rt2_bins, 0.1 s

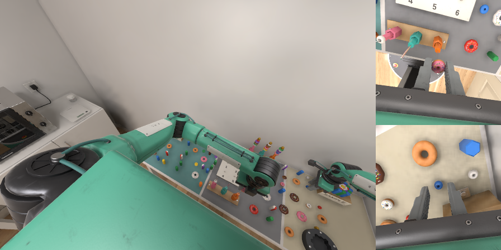R 652 -461 33, 0 1 -100, 98 -22 0, 30. L 386 -103 178, 1 0 -100, 5 -100 0, 22. Base. Camera 125 36 790, 58 33 -75, 49 -87 0

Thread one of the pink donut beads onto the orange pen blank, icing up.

0 128 128 128 128 128 128 185 128 128 126 128 128 128 225 128 128 128
